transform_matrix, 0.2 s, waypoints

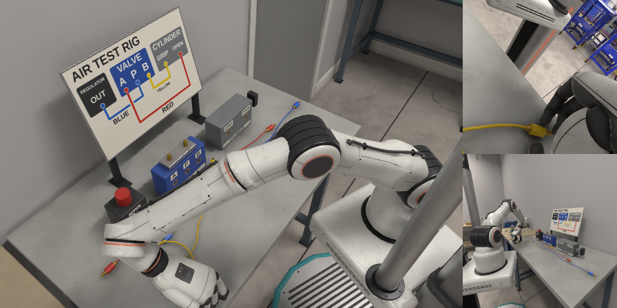R 163 548 3, 0 0 -100, -71 -70 0, 14, tips 24 41 155, 24 92 157, 9 62 105, -14 57 91, -31 56 84. Base. Camera -209 670 957, 58 -34 -74, -51 -86 0
matrix: 0.705 -0.710 0.000 0.163 -0.709 -0.705 0.003 0.548 -0.003 -0.002 -1.000 0.003; gripper: 0.014; thumb: 0.024 0.041 0.155; index: 0.024 0.092 0.157; middle: 0.009 0.062 0.105; ring: -0.014 0.057 0.091; little: -0.031 0.056 0.084
base: 0.000 0.000 0.000

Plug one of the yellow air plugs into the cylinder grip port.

matrix: 0.705 -0.710 0.000 0.163 -0.710 -0.705 0.003 0.548 -0.003 -0.002 -1.000 0.010; gripper: 0.020; thumb: 0.023 0.036 0.155; index: 0.023 0.097 0.157; middle: 0.008 0.062 0.105; ring: -0.014 0.057 0.094; little: -0.030 0.056 0.085
